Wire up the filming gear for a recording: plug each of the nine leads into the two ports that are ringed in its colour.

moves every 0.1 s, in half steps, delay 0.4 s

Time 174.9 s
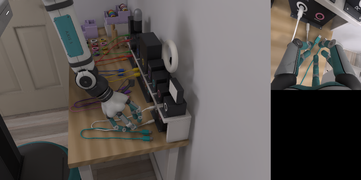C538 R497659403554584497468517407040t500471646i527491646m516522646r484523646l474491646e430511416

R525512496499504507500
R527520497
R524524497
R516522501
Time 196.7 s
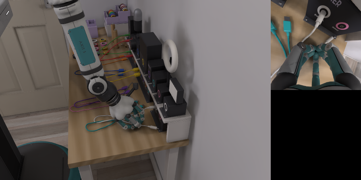C538 R499670412555584505484517403008t500486645i512496643m507509644r494508642l490495642e434521419

R499498501
hold
Rl500502500
hold
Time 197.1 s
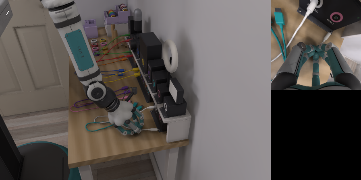C538 R498670407554584507487517402008t500486645i512496643m507509644r494508643l490495642e433521413

hold
Rr500499500
hold
Rt500499502i504499503m501503503r497504504l495499504
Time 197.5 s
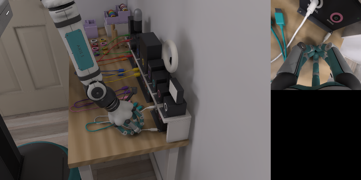C538 R499670407554584507487517402008t500487645i512496643m507509644r494509643l490495642e433521413

Rt500500502i501500503m500501503r498502504l497500504
R499500499t500498501i503499502m501502501r497503502l495500503
Rt500504498i496502498m496495497r501498499l501502500
Rt500506497i493502496m495494496r502496498l503502498
R499498499t500504498i495502497m497496497r501498499l502502499
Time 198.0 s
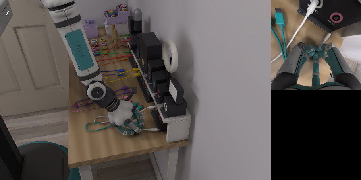C538 R499670407554584507487517402009t500486645i512496644m508510645r494509643l490495643e433521413

R499492499t500499500i501500500m500501500r499502501l497500501
R499482499500508500500t500493501i507498502m504506501r495508502l491498503
R499470501500516503500t500492501i509497502m505507501r494509502l490497502
R496464502500522506500i507498502l493498502
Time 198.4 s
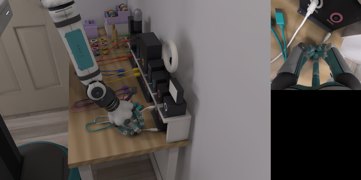C538 R498670407554584507487517402006t500488645i511496644m507509645r494508644l491496643e433521413

R494462500500524506500m503504501
R493464502500524506500m501502501
R492466500499522504500
R493478502500514503500
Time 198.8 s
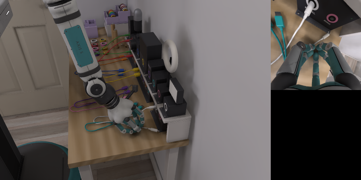C538 R498665407553585503479517404021t500481646i518494646m511514646r489515646l482494646e432515416

hold
hold
hold
hold
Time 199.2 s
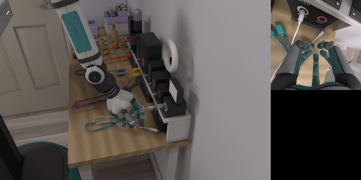C538 R497658407550586494462516409026t500479646i520494647m512517647r488517646l481493647e430509420

R511502499498506496500
R524508500497510494500
R533514503498514493500
R540514504498516490500
R541516502497518492500
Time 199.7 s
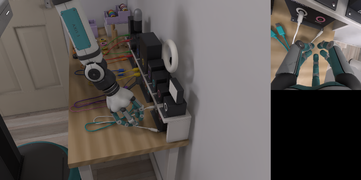C538 R497658407550586493461516409026t500479646i520494647m512517647r488517646l480493647e431509421

R537516501497518492500
R530520500498512493500
R523522499500508494500
R514520499
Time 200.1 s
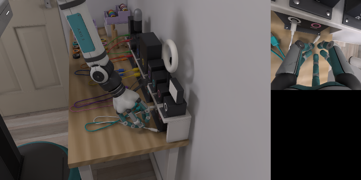C538 R505661407554583486452517414026t500479646i520494647m512517647r488517646l480493647e434516424

R507516498
R501510499
R499506499t500501500i499500500m499498500r500499500l501501500
R497506500i497501499m498497499r501498500l502501499
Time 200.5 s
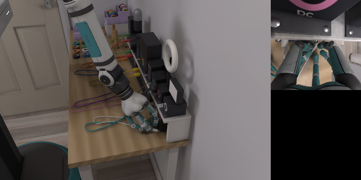C538 R512666407555581481445518419026t500479646i520494647m512517647r488517646l480493647e436523426

R497506500t500504498i493502497m496494497r502496498l505503498
R497506500t500505498i492502496m496494496r502495498l506503497
Rt500503499i495501498m498496498r501497499l503502499
R496502502t500502500i497501499m498498499l502502499
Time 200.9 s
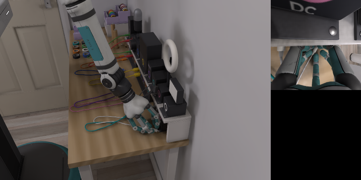C538 R513668406556581481445518419024t500480646i519494647m512517647r489516645l483493646e437525426

R494502500i500501500m499500500l501502500
R494504500t500502499i498501499m499498499r500497499l502502499
Rt500502499i498501499m498498499l502503499
Rt500502499
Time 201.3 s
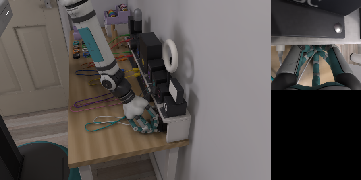C538 R512669406556581481445518419013t500484645i512496644m508511644r493513644l487495644e437525426

R497502500
hold
hold
hold
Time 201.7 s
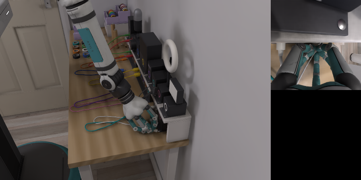C538 R512670407556581481445518418011t500485644i511496643m508510643r495512643l489494643e437526426

hold
R497500500
R497498500
R497496500499500499500
Rm498498499
R497494500
Rl502502499
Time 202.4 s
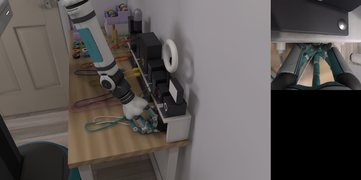C538 R512670407556581481445518418011t500486644i511496643m508510643r494512643l489495643e437526426

R499492499500500497500i498501500r500497499
R499492499
R499490499
R497488500r500496499
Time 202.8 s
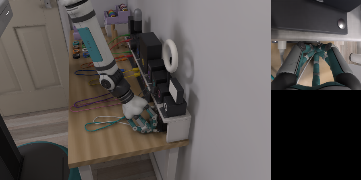C538 R512669407556580480445518418011t500486644i511496643m507510643r493512643l489495644e437525426

R499482501t500502500
R500478500
R496476499t500502499i498501499r501496499
R493476499t500502499m498498499l503503499
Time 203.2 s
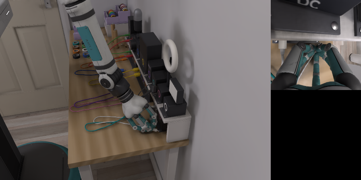C538 R512668407557580480445519418011t500486644i510496644m507510644r493512644l489495644e437524426

R496484499
Rr501496498
Rt500502499i498501499m498497499l504503498
hold
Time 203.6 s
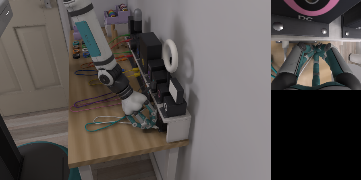C538 R511663407557580480445519418010t500486645i510496644m507510644r493512644l489495644e436519426

R497498500500498500500
R494494500500488497500
R490492502500476492500r501495498
R487490502500472492500
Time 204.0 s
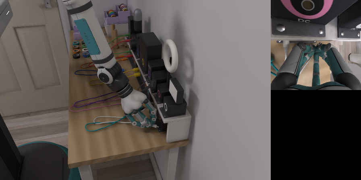C538 R511662407557580480445519418010t500486645i510496644m506509644r493512645l489495644e435519426

R489490503500470492500
R492490506501470490500
R492492506501470490500t500503499
R495492506500470492500
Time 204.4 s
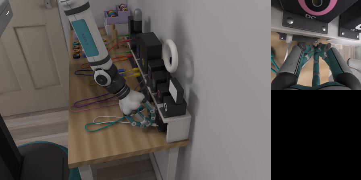C538 R510661407562577488459520411010t500486645i510496644m506509644r493512645l489495645e434518423

R498492509500470492500i497501499
R500494508500470492500r502495498
R500494508501472493500
R500496506501482496500l504503498
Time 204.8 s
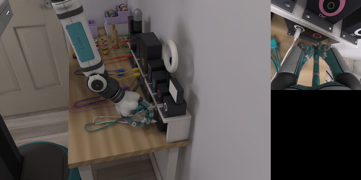C538 R509659409569573503481522404009t500487645i510496644m506509644r493512645l489495645e433518417

Rm498497498
Ri497502498
Rt500498502i505499503m502503503r497500502l495500503
hold
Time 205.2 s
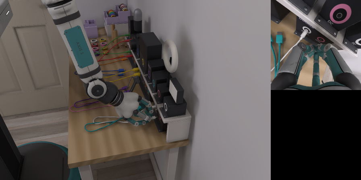C538 R509658411570569517501522403009t500487645i510496644m506509644r493512645l490495645e432519413

Rt500499501i504499502m502502502l495501502
Rl498500500
Rr501500500l500500499
R497498500t500502500i498501500m499499500r502498500l503500500
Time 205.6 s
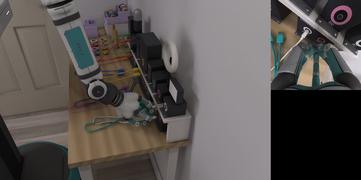C538 R509658411570569517501522403012t500485646i512496645m507511646r492512646l488495646e432519412

R488498505499502504500t500503499i496502498m497496498r504496498l505501498
R479498511498506511500t500501500i499500500m499499500r501499500l501500500
R473502518497508519500l501500500
R470508521496508523500
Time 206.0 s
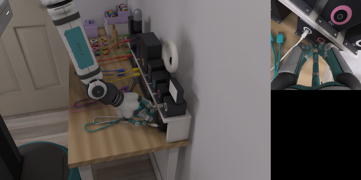C538 R509658411570569517501523403013t500486647i514495647m508512647r491512647l485495647e432519412

R477520525496510523500
R489528527496510523500
R497532524497506519500
R501528517498504509500
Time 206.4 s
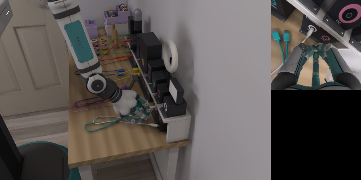C538 R504660414562578512493520402010t500487647i513496647m508511647r492511647l487496647e432515417

R499522510499502504500
R497518506499502501500
R499508499500508500500t500501500
R498502490500516500500
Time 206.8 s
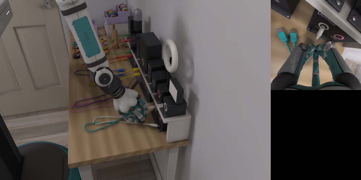C538 R503667419552585507486516402011t500487647i513496647m508511647r492511647l487496647e435518423

R499502483500524500500
R499500480500530500500r499501500l499501500
R496500478500534500500
R496500475499538499500r499502501
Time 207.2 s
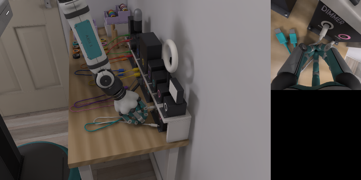C538 R503669419551586503479516403009t500487647i513496647m508511647r493510646l488495646e435520424

R493500475499538499500
R492500476500536500500r499502501l498501501
R489500477500534500500
R488500478500532500500r498503501
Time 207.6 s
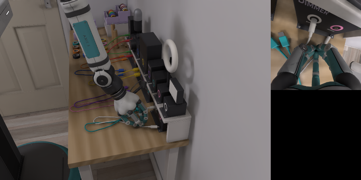C538 R502669414551586490456516412009t500487647i513496647m508511647r493509646l488495646e436520426

R488502481500530500500
R489500485499526501500l498502501
R489500488499520501500r498503502
R492500490499514499500t500498500i501500500m501501500r497504502l496501501
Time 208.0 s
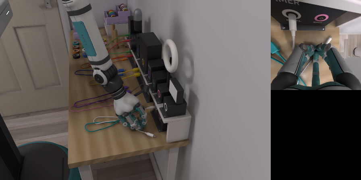C538 R501669409547586478435516426010t500487647i513496647m508511647r493510646l488496646e436520428

R496490496497504494500t500495500i505499500m503504500r495507502l492499501
R499478501492494490500t500492500i507498500m504506500r493510502l488498501
R497466497489488485500r494509501l492497500
R497458492489486482500r498502499l498498500
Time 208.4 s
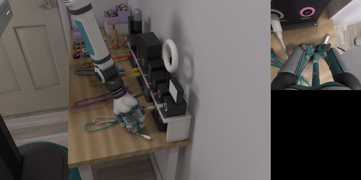C538 R499669406543586471424516437011t500487647i513496647m508511647r492511646l488496646e436520430

R494460489491486483500r501499499
R494470489494488486500m501501500
R495484493497494492500r501498500
hold
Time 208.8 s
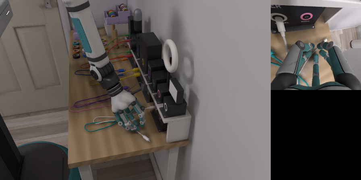C538 R499662406553579469431519431027t500479647i519494646m512516647r486519647l478494647e435516430

R500498500
hold
hold
hold
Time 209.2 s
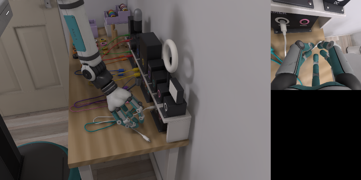C538 R498658404560574469436521426026t500479647i520494647m512517647r487517647l479494647e434514428

R503502494497510497500t500497500i503499500m502502500r498503500l498499500
R511506488496520496500t500494500i506498500m504505500r496506500l494498500
R514510488496524496500t500494500i506498500m504505500
R515508486495524493500
R513508485495526493500
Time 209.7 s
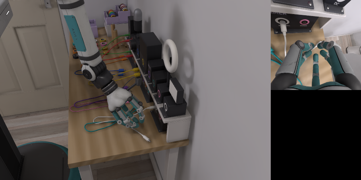C538 R499658404559574468435521427026t500479647i520494647m512517647r487517647l479493647e435514429

R512510487494526495500
R514510488494524495500
R512506489497520494500
R507502493498512496500
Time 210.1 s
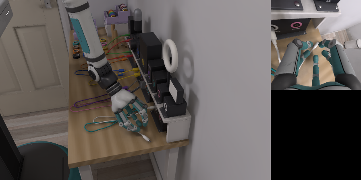C538 R502661401555570456424522439039t500472647i526492647m516522647r484522647l474492647e437520432

R500500497
R497500500500502500500
hold
R499498499
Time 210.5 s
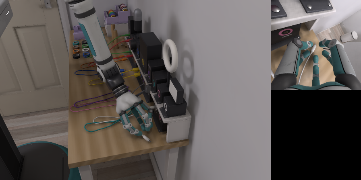C538 R505663398550567445415523452040t500472647i526492647m517522647r483523647l474492647e438525435

hold
hold
hold
R505506491
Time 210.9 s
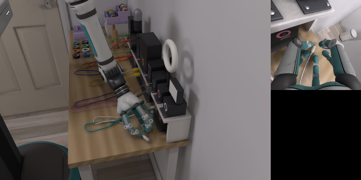C538 R505663398549567444415523453040t500472647i526492647m517522647r483523647l474492647e438526435

R510514482500502500500
R510514482
R507510490
R501508496
R499506499t500502500i498500500m498498500r502498500l502501500
R497506500t500504498i496501498m497496498r503496498l505502498
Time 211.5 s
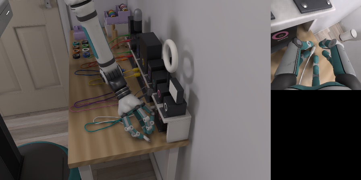C538 R507665395548567443414523454040t500472647i526492647m517522647r483523647l474492647e439529434

Rt500509496i489504495m492490495r506490495l511504495
R499504501t500514494i482506491m488484491r510484491l517507491
R497504503t500516492i478507487m486481487r512482487l521508487
Ri484505490
